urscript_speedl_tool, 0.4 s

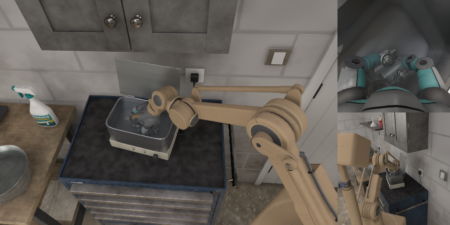R -153 845 626, -50 85 15, 4 -15 99, 52, tips 0 -40 118, 23 13 116, -37 21 120. Camera 956, -4 78 62, 100 5 0

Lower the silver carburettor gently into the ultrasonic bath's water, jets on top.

speedl(in_tool([-0.009, -0.002, 0.018, 0.00, 0.00, 0.00]), a=5)
rq_move(183)
set_thumb([0.000, -0.002, 0.003])
set_index([0.000, 0.000, 0.000])
set_middle([-0.002, 0.002, 0.002])
